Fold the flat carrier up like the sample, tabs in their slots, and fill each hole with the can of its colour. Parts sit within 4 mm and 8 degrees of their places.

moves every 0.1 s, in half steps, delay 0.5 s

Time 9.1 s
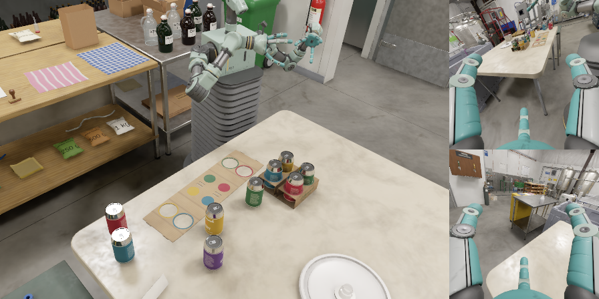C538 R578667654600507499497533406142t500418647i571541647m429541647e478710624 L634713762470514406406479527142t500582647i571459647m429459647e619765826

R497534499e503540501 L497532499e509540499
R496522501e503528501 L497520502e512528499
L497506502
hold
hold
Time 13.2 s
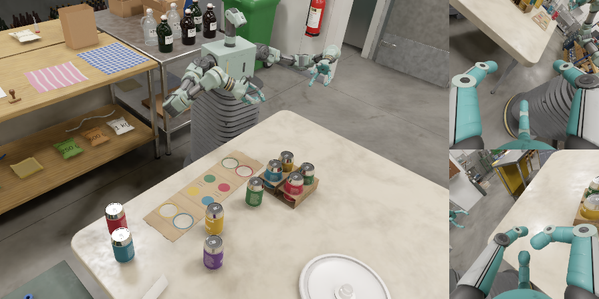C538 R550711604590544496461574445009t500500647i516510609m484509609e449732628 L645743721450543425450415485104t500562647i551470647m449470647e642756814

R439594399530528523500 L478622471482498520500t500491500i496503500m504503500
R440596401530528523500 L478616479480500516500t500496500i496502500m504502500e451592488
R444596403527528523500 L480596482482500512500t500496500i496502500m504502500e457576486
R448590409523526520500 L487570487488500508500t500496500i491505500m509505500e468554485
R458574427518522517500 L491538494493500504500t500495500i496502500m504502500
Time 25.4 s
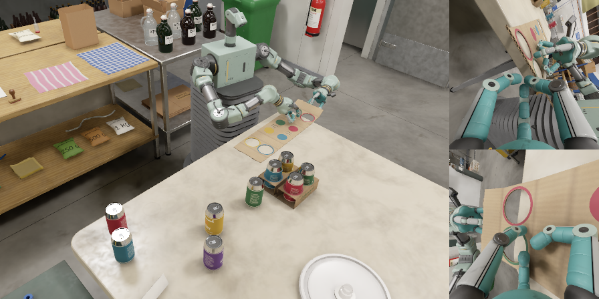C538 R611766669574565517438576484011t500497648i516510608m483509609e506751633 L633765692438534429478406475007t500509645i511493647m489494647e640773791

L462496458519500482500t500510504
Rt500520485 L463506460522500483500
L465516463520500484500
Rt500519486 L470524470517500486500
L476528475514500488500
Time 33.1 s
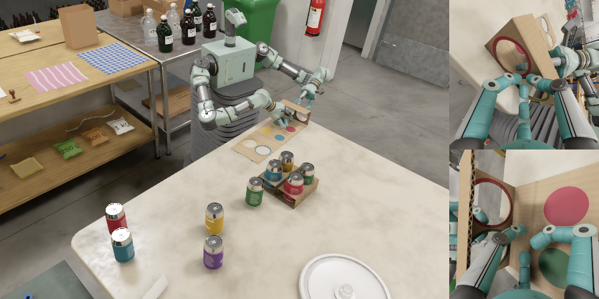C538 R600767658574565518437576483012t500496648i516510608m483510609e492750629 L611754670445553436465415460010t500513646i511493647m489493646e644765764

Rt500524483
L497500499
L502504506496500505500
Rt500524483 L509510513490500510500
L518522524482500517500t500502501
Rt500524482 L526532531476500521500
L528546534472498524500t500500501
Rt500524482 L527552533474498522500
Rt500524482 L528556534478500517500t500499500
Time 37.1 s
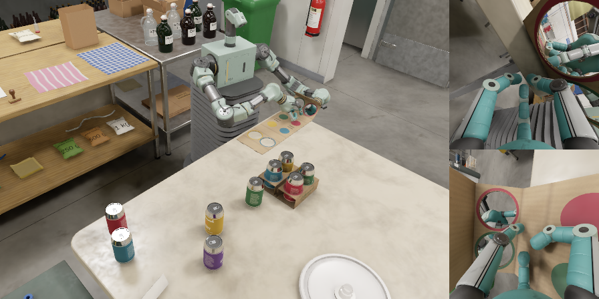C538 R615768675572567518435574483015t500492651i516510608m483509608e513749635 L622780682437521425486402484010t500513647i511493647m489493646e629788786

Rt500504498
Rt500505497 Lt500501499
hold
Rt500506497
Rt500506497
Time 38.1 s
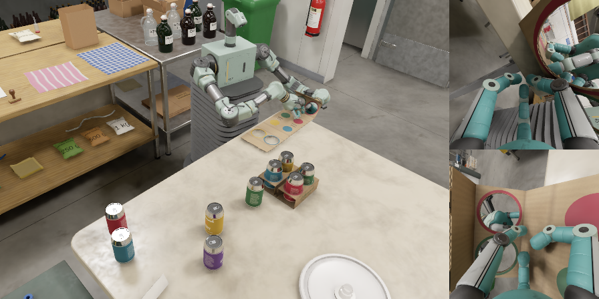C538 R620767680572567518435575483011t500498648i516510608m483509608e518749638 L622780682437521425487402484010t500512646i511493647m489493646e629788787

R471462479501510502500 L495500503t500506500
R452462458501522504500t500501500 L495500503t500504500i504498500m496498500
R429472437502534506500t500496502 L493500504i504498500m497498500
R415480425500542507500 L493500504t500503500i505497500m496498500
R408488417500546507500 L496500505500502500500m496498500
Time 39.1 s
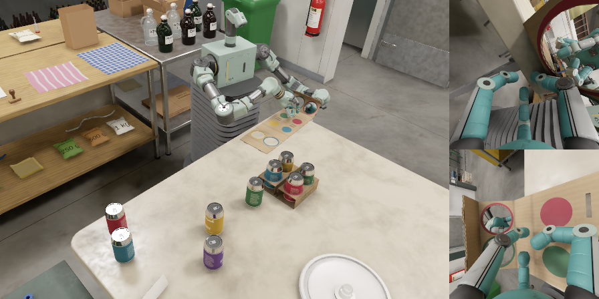C538 R609761670572569506431572496011t500502646i516510608m483509608e510743632 L621780683436520426487402485025t500521647i518490647m483490646e629788787

R446520452500536507500
R472534476501528504500
R492534496501516504500
hold
R498502501
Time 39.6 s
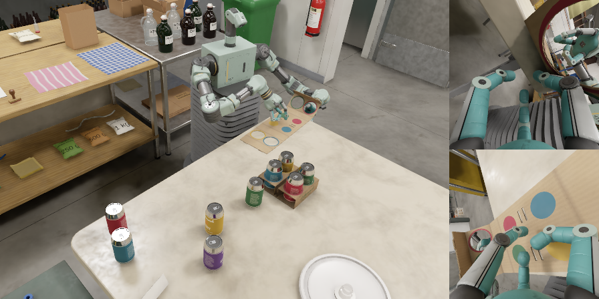C538 R588760649565574480430568523010t500500647i516510608m483509608e491736626 L621781684435520427487402485038t500527647i523487647m477487646e628788788

hold
hold
hold
hold
R498500501
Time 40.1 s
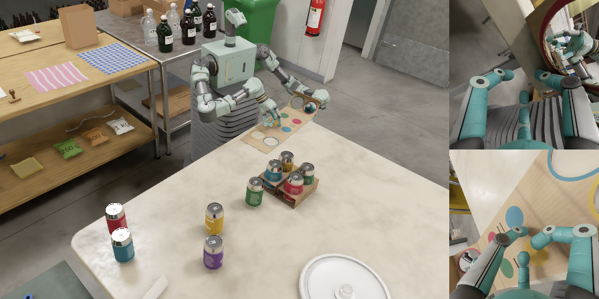C538 R583765644558576471432565534010t500500647i516510608m483509608e491737626 L620781684435520427487402485040t500528647i525486647m476486646e629788788

R497506502
R497512502
R496514501
R496512501
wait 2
Rt500502499
hold
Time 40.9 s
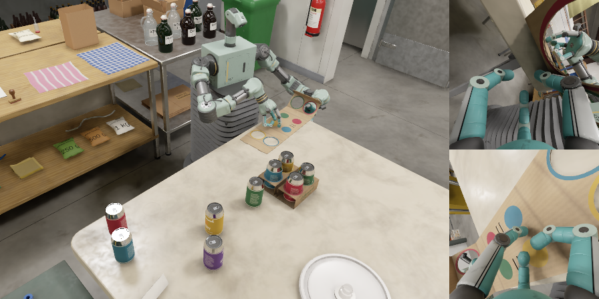C538 R583766644558576470432565534010t500500647i516510608m483509608e490737626 L620781684435520427487402485040t500528647i525486647m475486646e629788788

hold
R497512499t500503499 L488494501502496499500
R497516499 L481488503501494497500
R496520501 L480478506
R496522501t500503498 L490468507
R496524501 L497460502502498499500
R497526499 L499458498t500502500
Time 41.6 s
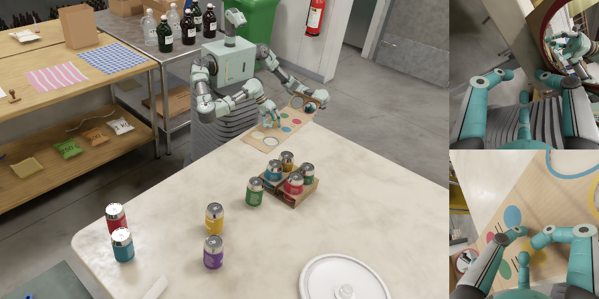C538 R583766644559575470433566533010t500499647i516510608m483509608e490738626 L620781684435520427487402485040t500528647i525486647m475486646e629788788

Rt500505498 L496458493503500498500
R497528499 L494458492503500498500t500505501
L492458491t500506502
Rt500506498 L494458494502500499500t500508502
Rt500507498 L498458497t500508502
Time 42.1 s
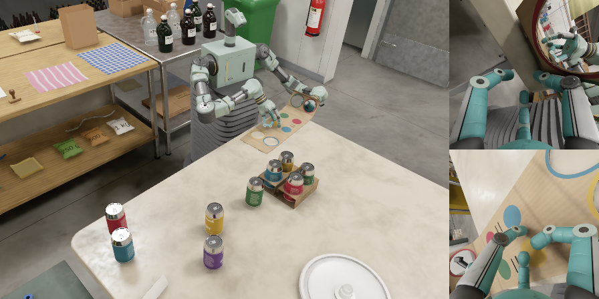C538 R582767644560574470434567533011t500498647i516510608m483509608e489739626 L618776685437522425486402484038t500525646i525486647m475486646e629787789

L500458500t500509502
Rt500509497 L499458498502500499500
L494460494503500498500t500509502
Rt500509496 L488468486507500493500t500507502
Rt500509496 L482478481514500488500t500504502e521474467
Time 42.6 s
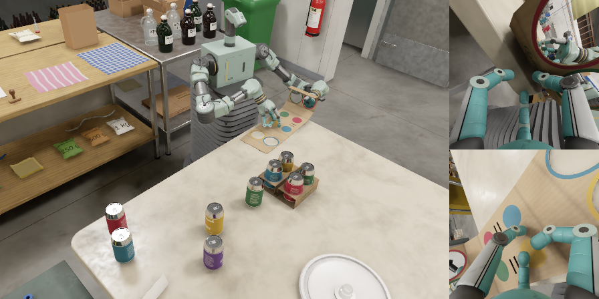C538 R582766644561573469434568533012t500497647i516510608m483509608e489739626 L617768684438523425485403482038t500525645i525486647m475486646e632785787

Rt500509495 L479484476519500482500t500502501
L478490474527500479500t500501501
Rt500510495 L480496477529500475500t500500501
Rt500510495 L484498480531500474500t500499500
Rt500510494 L486496483531500474500t500497499
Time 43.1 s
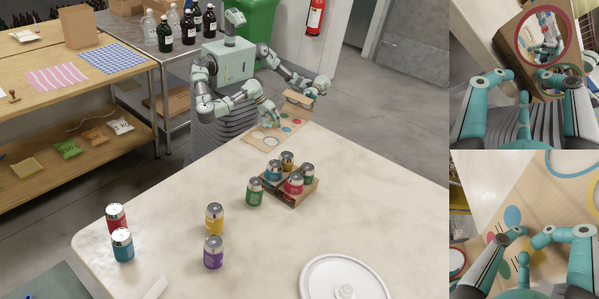C538 R582766644560574469434568533011t500498648i516510608m483509608e489739626 L617760684438526426483403480043t500531647i525486647m475486646e636780785

L486494483531500474500t500496499
L487490485531500474500t500495499
R496530501t500511494 L487490485531500474500
L484488484531500474500t500495499
L484490484531500474500
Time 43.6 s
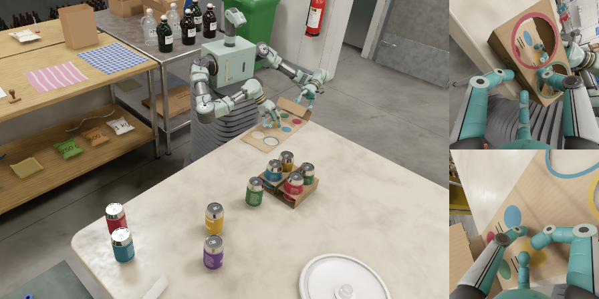C538 R582766644560573469434568533010t500499648i516510608m483509608e489739626 L613759680443548433469412464044t500533648i525486647m475486646e643770777

L486492483528500476500
Rt500512494 L487494485523500480500
Rt500512493 Lt500498500
Lt500499500
Rt500513493
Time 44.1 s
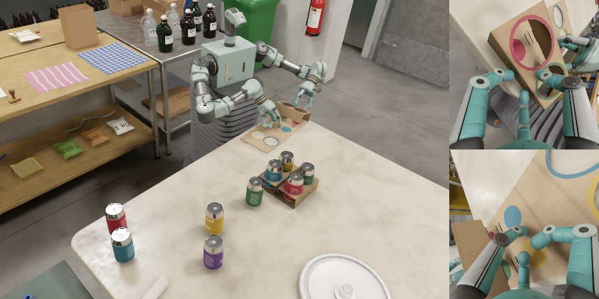C538 R583767644561573469434568533010t500499647i516510608m483509608e489739626 L611757677456573448453432444041t500529647i525486647m475486646e649751762

hold
Rt500513493
Lt500501500
Rt500514492
L498502497502500499500
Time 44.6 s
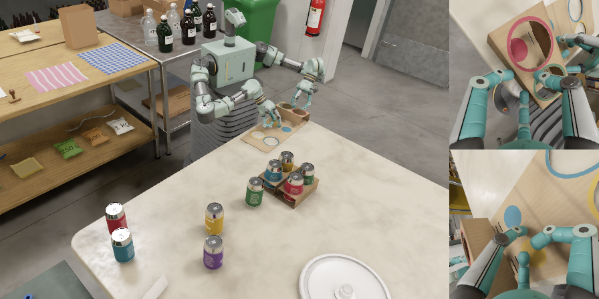C538 R583767644561573469434568533010t500499647i516510608m483509608e489739626 L610756675465583457446444437040t500527646i525486647m475486646e649744756

L496504498
L496506498
L496510498
Rt500515491 L499510498
L499512498
hold
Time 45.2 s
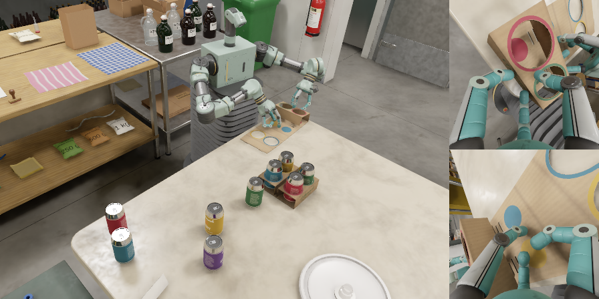C538 R583767644561573469434568533010t500499647i516510608m483509608e489739626 L610756675465583457446445436040t500528646i525486647m475486646e649744756

L496508498t500498500
hold
Rt500515491 Lt500497500
hold
Lt500496499
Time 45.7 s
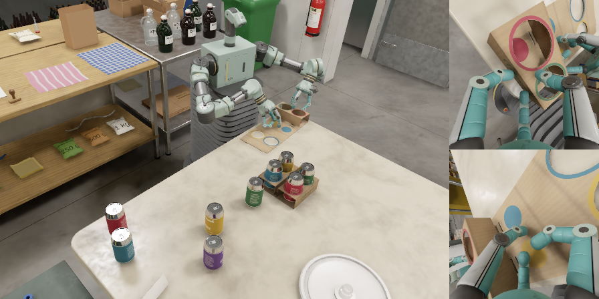C538 R583766644561573469434568533010t500499647i516510608m483509608e489739626 L609757675465583457446445436042t500530647i525486647m475486646e649744756

Rt500516490
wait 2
L499502498t500496499
L499498498
L499496498499500503500t500495499
Rt500516490 L500496500498500504500
L501500502
L501502502
L500504500t500498500
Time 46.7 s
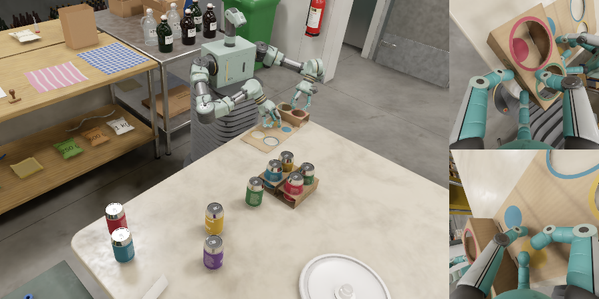C538 R583766644561573469434568532010t500499647i516510608m483509608e489739626 L609757674465583457446445436041t500529647i525486647m475486646e649745756

Rt500517490 L498508501
hold
L497510499
Lt500497499
L499510498
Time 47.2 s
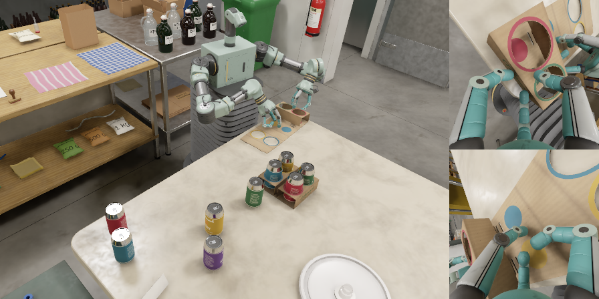C538 R583766644561573469434568532010t500499647i516510608m483509608e489739626 L610756675464582456447443437040t500528647i525486647m475486646e649745757

L498508497
hold
Rt500516489 L496506498t500497499
hold
hold
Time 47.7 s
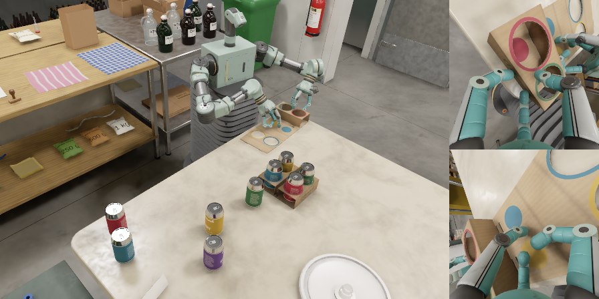C538 R583766644561573469434568532009t500500647i516510608m483509608e489739626 L610757675464582456447443437041t500528647i525486647m475486646e649746757

hold
L507494510494500506500
R492528503 L521486524488500511500t500499500
R492512503 L543480549477500520500t500494498i492504497m507504497e504544582
R493492504504502507500 L557484566469502526500t500495498i491505497m508505497e500556611
R494468506506504506500 L563498576467502530500t500495498i491505497m508505497
R498450508508508504500 L563512578466500528500t500499502i499500502m500500502
R506436513517518503500t500499501e532436500 L555528571471500525500m499499503
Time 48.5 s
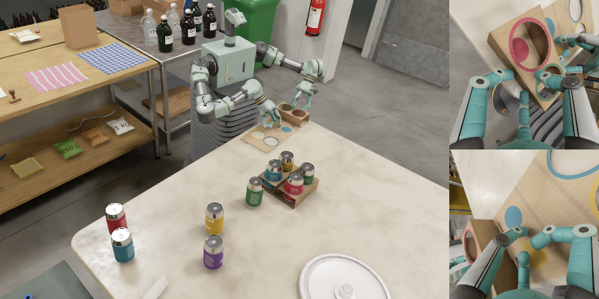C538 R583766644561573469435568532009t500500647i516510608m483509608e489739626 L610757675463582455448442438041t500528646i525486647m475486646e649746758

R515438519528530503500t500489508e547434505 L550540563474500522500t500499502i500500503m499499503e469552603
R525436526539544505500t500487509 L544552550477500520500t500496500i499501501m502501501e466550578
R530436530547554505500t500490506 L544560543479500519500t500491497i490506496m510506496e467550561
R532434534549562508500 L551564528482502517500t500497500i497502500m503502500e471542536
R532438536549566508500e579438531 L561562515483504514500t500495498i492505496m507504497e480534506
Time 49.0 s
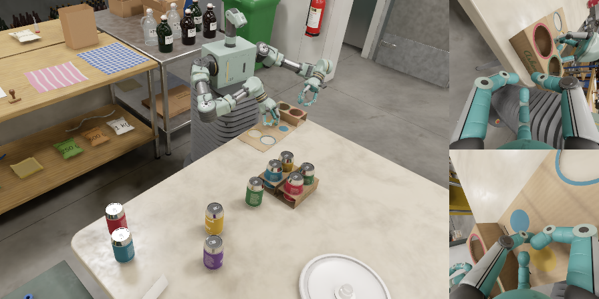C538 R583761644558576470434565537020t500515637i516510608m483509608e492732626 L622756689449560439461420454026t500522646i517490645m482490645e647759787

R532444536546568510500e577438535 L575564493483506514500t500486493i483510489m517510490
R534450535541570511500t500499500 L582562476485506513500t500497501i499501501m502501501
R534458535539570512500 L576552470488506511500m497498504
R534466535536570514500 L560540474491506508500t500504502i503498503m497498502
R532472536535572515500e570458549 L536522485t500492496i489506494m511506494
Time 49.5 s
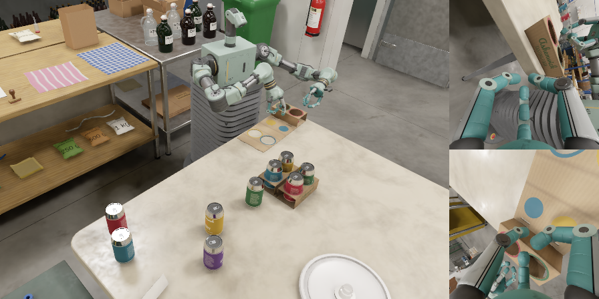C538 R588748651544587477452544576010t500501646i516510608m483509608e508719630 L633768699441541430474409469015t500516646i513493646m486492645e641769800

R532478536531574518500 Lt500500501i502499501m499499501
R532484536527574518500e564460556
R532490536522574519500e564466558
R529496531518566519500 Li502498501
R525500526514558517500
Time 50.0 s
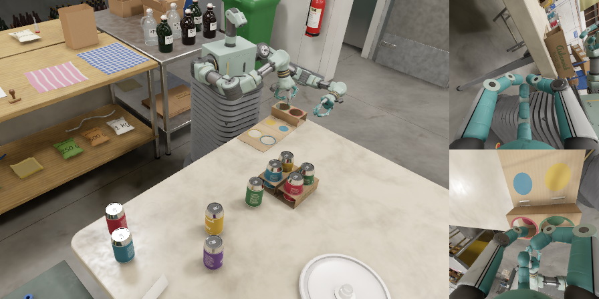C538 R595739658527595486493516598009t500500646i516510608m483509608e521710637 L648779695435528430481404479008t500513646i510495645m490494646e641771790

R518502519512544514500
R512502514508532509500
hold
hold
hold
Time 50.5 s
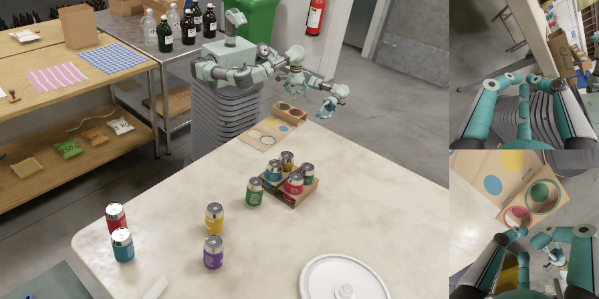C538 R603737667506600497550500587010t500500646i516510608m483509608e536700651 L651780694434527430481404480009t500513647i511494646m489494646e642771788

hold
hold
hold
L496496501
hold
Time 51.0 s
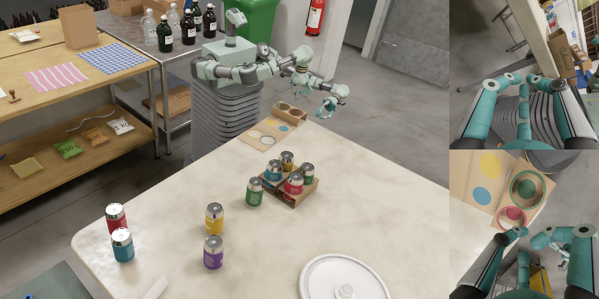C538 R605737669500600501565499576010t500500646i516510608m483509608e539700654 L651780694434528430481404480009t500513647i511494646m489494646e642771788

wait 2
Rt500496502i501500504m500501504
Rt500476508i508504521m492505522
Rt500452508i529516536m471517537
Rt500435501i543525533m457525533
Rt500444493i545526516m455526515
Rt500465491m472516502
Ri513508498m487508498
hold
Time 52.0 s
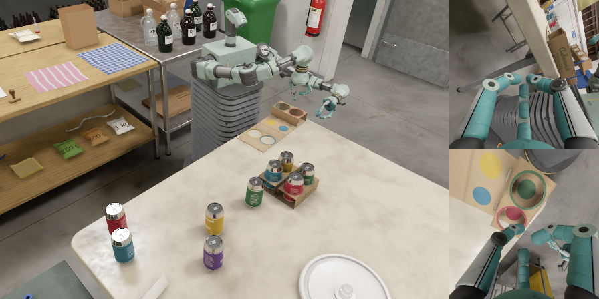C538 R605737669500600501564499577039t500476654i526515631m474515631e539700654 L651780694434528430481404480009t500513647i511494646m489494646e642771788

Rm498501500
R493510504t500499500
R489530505498502501500
R484556508
R480572509
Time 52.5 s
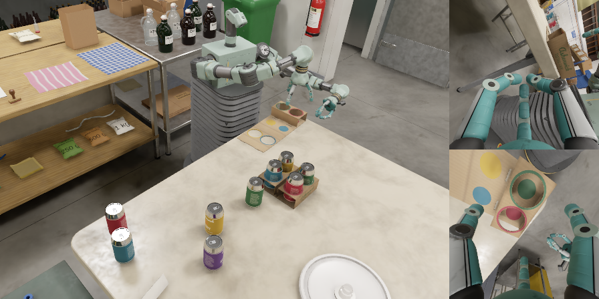C538 R605737669500600501564499577142t500419647i570540647m430540647e539700654 L651780694434528430481404480009t500513647i511494646m489494646e642771788

R481576508
R486568507
R492558503
R494550502 L497496502
R496536501
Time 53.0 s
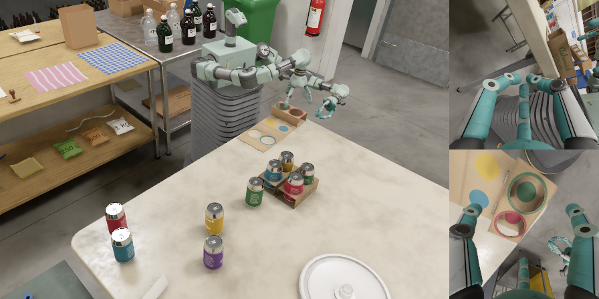C538 R603745670500600500565500576142t500418646i570541647m429541647e538707651 L651780694434528430481404480009t500513647i511494646m489494646e642771788

R497520502
hold
hold
hold
R497496499t500509500i493496500m507496500
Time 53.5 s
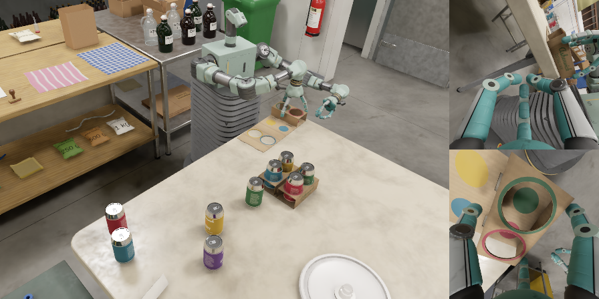C538 R602758671500600500565500576142t500418646i570541647m429541647e537716648 L651780694434528430481404480009t500513647i511494646m489494646e642771788

Rt500513500i490494500m511494500
Rt500512500i490494500
Rt500508499i491495499m508495499
Rt500504500i491494499m509495499
Rt500493500i490494500m499500500
Rt500498501i499498501m500499501
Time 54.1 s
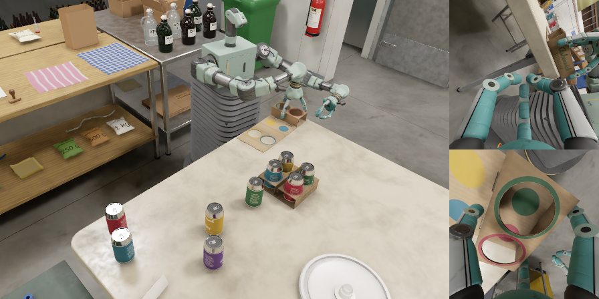C538 R602760671500600500565500576132t500426647i564537647m436537647e537718648 L651780694434528430481404480009t500513647i511494646m489494646e642771788

Rt500506502i496497501m507495501
Rt500513502i489493501m515491501
Rt500514502i483489501m518490501
Rm513491501
Rt500517501i484486499m511489499
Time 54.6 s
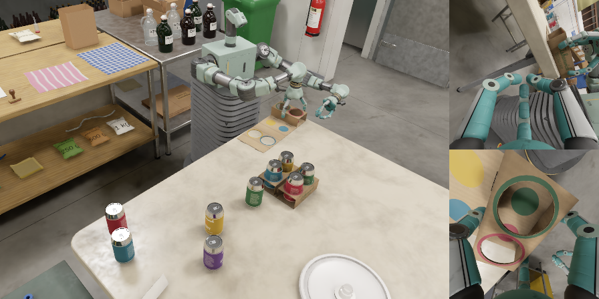C538 R602760671500600500565500576120t500426646i553532646m441534647e537718648 L651780694434528430481404480009t500513647i511494646m489494646e642771788

Ri488486499
Ri489485498m508489499
hold
Ri490484499m508488500
R497484502
